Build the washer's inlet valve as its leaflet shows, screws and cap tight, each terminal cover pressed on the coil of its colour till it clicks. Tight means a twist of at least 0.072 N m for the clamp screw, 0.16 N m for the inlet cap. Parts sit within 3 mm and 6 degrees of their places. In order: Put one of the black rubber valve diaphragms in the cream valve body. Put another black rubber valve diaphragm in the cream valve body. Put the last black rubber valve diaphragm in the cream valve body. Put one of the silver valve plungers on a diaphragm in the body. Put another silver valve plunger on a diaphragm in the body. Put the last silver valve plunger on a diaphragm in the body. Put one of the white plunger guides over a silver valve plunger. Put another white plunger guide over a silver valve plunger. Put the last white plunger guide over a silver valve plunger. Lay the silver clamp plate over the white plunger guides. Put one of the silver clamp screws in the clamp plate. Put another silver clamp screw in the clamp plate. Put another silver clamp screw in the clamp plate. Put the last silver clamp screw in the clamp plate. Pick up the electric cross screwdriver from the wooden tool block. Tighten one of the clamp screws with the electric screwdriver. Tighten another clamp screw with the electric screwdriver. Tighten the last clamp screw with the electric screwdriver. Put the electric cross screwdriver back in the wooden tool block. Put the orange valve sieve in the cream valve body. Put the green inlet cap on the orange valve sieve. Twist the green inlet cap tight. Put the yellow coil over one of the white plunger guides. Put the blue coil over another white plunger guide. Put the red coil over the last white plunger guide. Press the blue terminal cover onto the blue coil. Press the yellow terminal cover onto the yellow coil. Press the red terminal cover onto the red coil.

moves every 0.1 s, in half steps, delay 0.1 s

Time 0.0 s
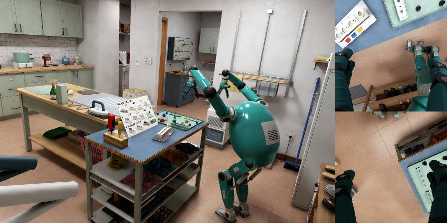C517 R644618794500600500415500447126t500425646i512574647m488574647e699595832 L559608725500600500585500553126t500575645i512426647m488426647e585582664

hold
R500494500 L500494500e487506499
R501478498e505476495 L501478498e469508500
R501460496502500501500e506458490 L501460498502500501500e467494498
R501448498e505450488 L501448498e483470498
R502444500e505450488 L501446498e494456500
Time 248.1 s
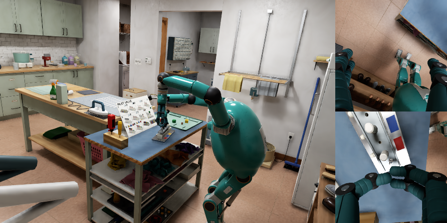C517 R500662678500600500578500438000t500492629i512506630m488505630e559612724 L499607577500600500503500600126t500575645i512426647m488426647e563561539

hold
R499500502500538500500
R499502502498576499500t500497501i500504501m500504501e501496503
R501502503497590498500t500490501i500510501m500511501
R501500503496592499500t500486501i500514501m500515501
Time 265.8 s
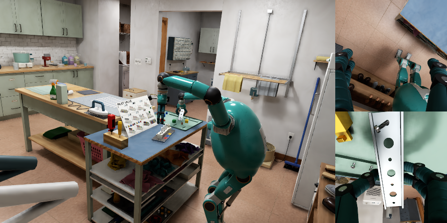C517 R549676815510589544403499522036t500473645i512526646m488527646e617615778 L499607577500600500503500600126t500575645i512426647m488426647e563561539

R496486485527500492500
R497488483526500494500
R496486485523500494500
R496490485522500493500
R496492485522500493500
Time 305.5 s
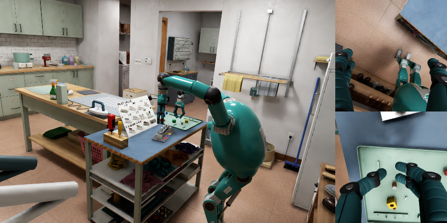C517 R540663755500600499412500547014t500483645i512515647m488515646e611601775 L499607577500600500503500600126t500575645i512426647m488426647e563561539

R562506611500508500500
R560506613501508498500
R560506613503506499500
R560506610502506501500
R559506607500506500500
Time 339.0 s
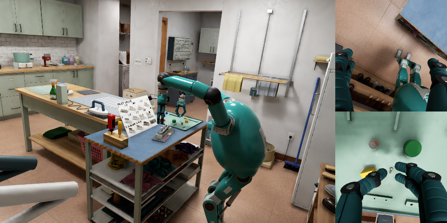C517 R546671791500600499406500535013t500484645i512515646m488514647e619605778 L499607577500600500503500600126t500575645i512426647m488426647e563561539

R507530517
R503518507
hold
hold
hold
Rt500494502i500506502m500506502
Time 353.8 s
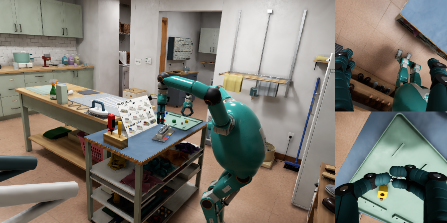C517 R558664760499600500401499486000t500490629i512506629m488508630e631599778 L499607577500600500503500600126t500575645i512426647m488426647e563561539

R500502500
hold
B501497500
B502493500
B504488500
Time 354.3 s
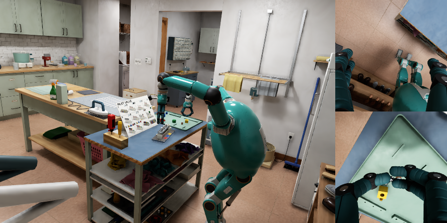C517 R558664760500600500401500486000t500490629i512506629m488508630e631599779 L499607577500600500503500600126t500575645i512426647m488426647e563561540

B505482500
B507477500
R501500503 B508473500
B509470499
B510468499
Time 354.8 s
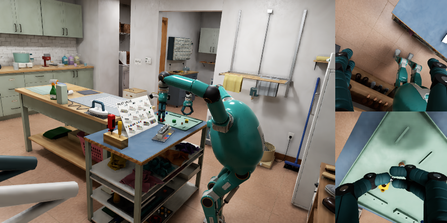C517 R559664772500600500401500486000t500490629i512506629m488508630e631599789 L500607589500600500503500600126t500575645i512426647m488426647e564561550

B511466500
B511464500
B511463500
B511463500
B511464500
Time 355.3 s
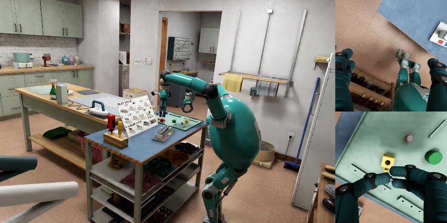C517 R561664793500600500401500486000t500490629i512506629m488508630e633599809 L502607610500600500503500600126t500575645i512426647m488426647e565561570

B511466499
B510468499
B509471500
B508474500
B506479500
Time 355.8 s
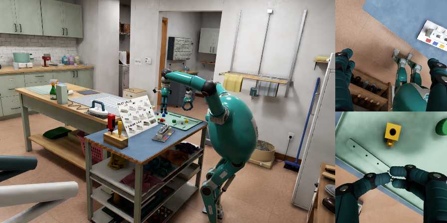C517 R562664811500600500401500486000t500490629i512506629m488508630e635599828 L503607628500600500503500600126t500575645i512426647m488426647e567561589

B505484500
B504489500
B502493500
hold
hold
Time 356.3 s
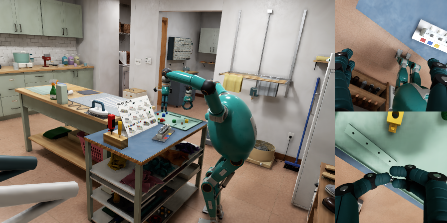C517 R563664818500600500401500486000t500490629i512506629m488508630e636599836 L504607635500600500503500600126t500575645i512426647m488426647e567561597

hold
hold
hold
hold
hold
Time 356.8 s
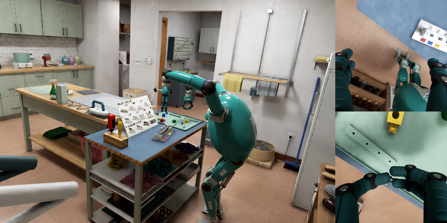C517 R563664818500600500401500486000t500490629i512506629m488508630e636599836 L504607635500600500503500600126t500575645i512426647m488426647e567561597

hold
R502512501478496507500
R502524504456492511500
R503526507448490515500
R501524506447490517500
R501524506448490515500
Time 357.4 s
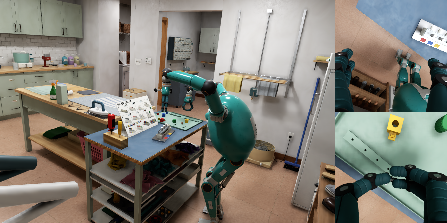C517 R563668818494596474402489482000t500490629i512506629m488508630e641600837 L504607635500600500503500600126t500575645i512426647m488426647e568561597

R501526506448490515500
R499526504448490515500
R499528504450490516500
R501530503454490514500
R501534503460492512500
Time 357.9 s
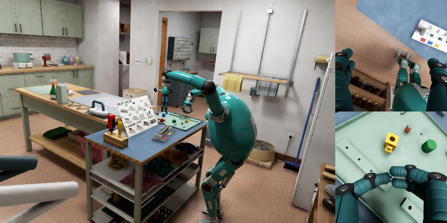C517 R563674818487572432407468484000t500490629i512506629m488508630e640610838 L504607635500600500503500600126t500575645i512426647m488426647e568561597

R500534500477496508500e476538500
R501534498
R499520497500500500500
hold
hold
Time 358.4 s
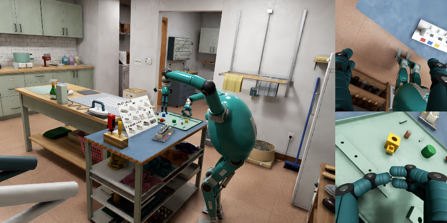C517 R563681818486557419409460488000t500490629i512506629m488508630e635619838 L504607635500600500503500600126t500575645i512426647m488426647e567561597

hold
R501504503
R499510502
R499512502
R500510500
R500506500
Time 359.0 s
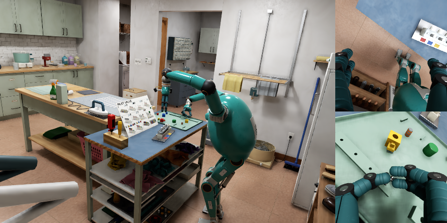C517 R563683818486557419409460488000t500490629i512506629m488508630e634620838 L504607635500600500503500600126t500575645i512426647m488426647e568561597

hold
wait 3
R502500501
R502502501
R502502501
R501502503
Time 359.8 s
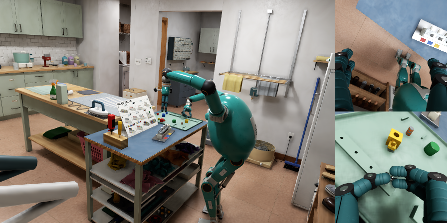C517 R563684818486557419409460487000t500490629i512506629m488508630e634620838 L504607635500600500503500600126t500575645i512426647m488426647e568561597

R502502504
hold
R503502502
Rt500501499m500499500
R502502501
